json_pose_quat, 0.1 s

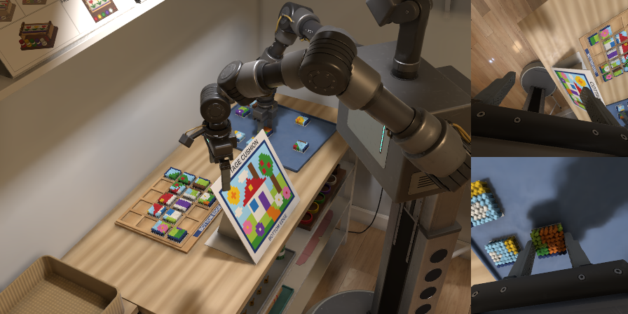R 173 -697 31, 0 0 -100, -82 -57 0, 49. L 536 -20 435, 0 0 -100, 0 -100 0, 110. Base. Camera 786 1043 1330, -21 -76 -61, -96 29 -3
{"right": {"position": [0.173, -0.697, 0.031], "rotation": [0.001, 0.886, -0.463, -0.001], "gripper": 0.049}, "left": {"position": [0.536, -0.020, 0.435], "rotation": [0.000, -1.000, 0.000, 0.000], "gripper": 0.110}, "base": [0.000, 0.000, 0.000]}

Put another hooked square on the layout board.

{"right": {"position": [0.175, -0.696, 0.053], "rotation": [0.001, 0.886, -0.464, -0.001], "gripper": 0.039}}
